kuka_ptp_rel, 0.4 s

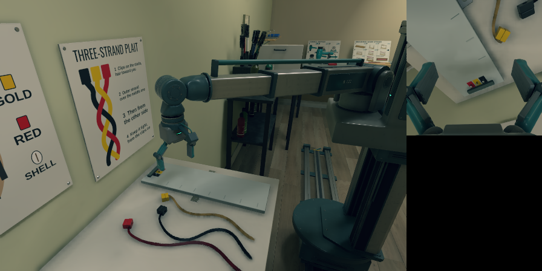R joints -48 94 195 195 0 -94 76, 623 625 889, 0 -1 -100, 48 88 0, 96. Torso joints 567. Base. Camera 317 1155 1271, 34 -84 -43, -93 -37 -2

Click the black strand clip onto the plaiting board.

PTP_REL {A1 -0.25, A2 -0.25, A3 2.6, A4 2.6, A5 0.29, A6 0.03, A7 0.69}
